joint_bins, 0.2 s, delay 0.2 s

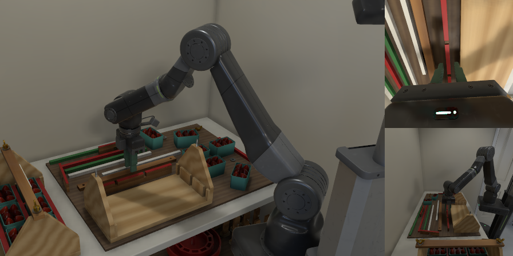R joints -47 49 75 0 56 117, 493 365 90, -1 0 -100, -95 -33 1, 26. Torso joints 455. Base. Camera -676 552 834, 85 -29 -45, -29 -95 5

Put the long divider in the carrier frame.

128 128 128 128 128 129 61 128 128 128 128
